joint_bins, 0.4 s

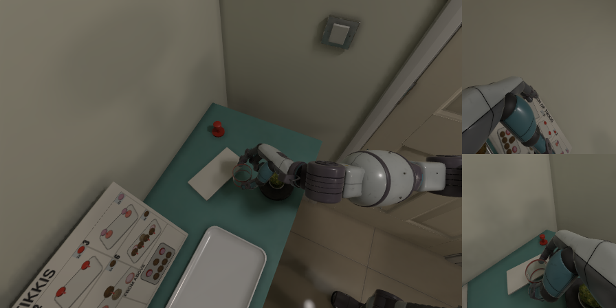R joints 25 27 -30 113 -7 -77 108, 710 -171 120, 58 37 -73, 54 -84 0, 35, tips 21 19 153, 22 93 155, 9 56 79. L joints -4 56 -2 102 38 16 103, 641 442 251, 60 -79 11, -78 -61 -14, 119, tips 21 13 152, 30 -130 154, 6 -130 154. Torso joints 569. Base. Camera 578 120 767, 26 -44 -86, -89 -45 -4

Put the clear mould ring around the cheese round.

96 146 141 161 121 118 141 42 128 128 128 128 128 128 128 128 128 128 128 128 128 128 128 128 255 128 128 128 128 128 128 128 128 128 128 128 128 128
